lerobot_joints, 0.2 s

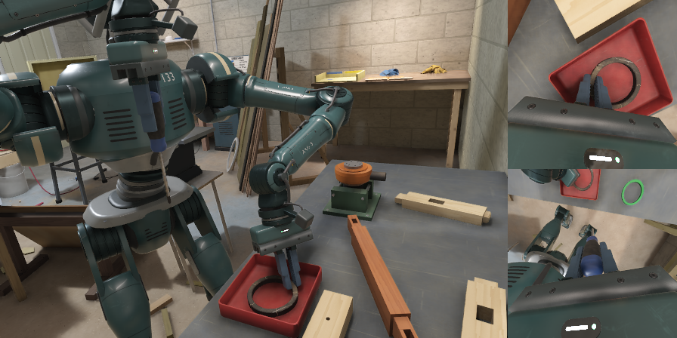R joints 115 26 -76 113 -59 103 -133, 312 -60 1128, 0 0 -100, 72 -69 0, 28. L joints 76 37 -103 113 53 -69 -112, 432 106 787, 30 -7 -95, -29 -96 -2, 10. Torso joints 358. Base. Camera 837 -253 1227, -76 55 -34, 61 78 -10
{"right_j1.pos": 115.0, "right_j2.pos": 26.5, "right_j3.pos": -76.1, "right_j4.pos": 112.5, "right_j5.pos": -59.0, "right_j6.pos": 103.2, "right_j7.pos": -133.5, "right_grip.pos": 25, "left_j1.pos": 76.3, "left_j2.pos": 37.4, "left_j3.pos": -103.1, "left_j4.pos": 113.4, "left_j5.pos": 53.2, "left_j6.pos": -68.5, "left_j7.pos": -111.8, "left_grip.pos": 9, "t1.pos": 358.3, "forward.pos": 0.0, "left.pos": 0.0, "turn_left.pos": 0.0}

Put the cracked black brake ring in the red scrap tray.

{"right_j1.pos": 115.0, "right_j2.pos": 26.5, "right_j3.pos": -76.0, "right_j4.pos": 112.5, "right_j5.pos": -59.0, "right_j6.pos": 103.2, "right_j7.pos": -133.5, "right_grip.pos": 0, "left_j1.pos": 76.7, "left_j2.pos": 37.3, "left_j3.pos": -104.1, "left_j4.pos": 113.2, "left_j5.pos": 53.1, "left_j6.pos": -67.8, "left_j7.pos": -111.3, "left_grip.pos": 6, "t1.pos": 358.3, "forward.pos": -0.1, "left.pos": 0.1, "turn_left.pos": 0.0}
